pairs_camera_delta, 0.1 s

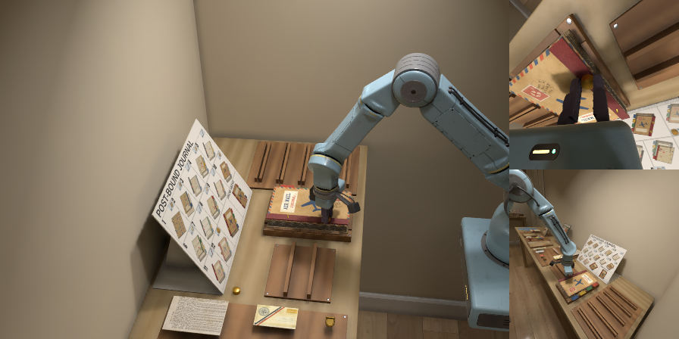R 196 132 1739, 6 80 60, -51 54 -67, 18. Base. Camera 1240, -5 -79 -61

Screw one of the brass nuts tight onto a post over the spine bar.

position x=-6 y=-3 z=+4 rotation rx=+2.1 ry=+23.1 rz=+17.4 grip=-18
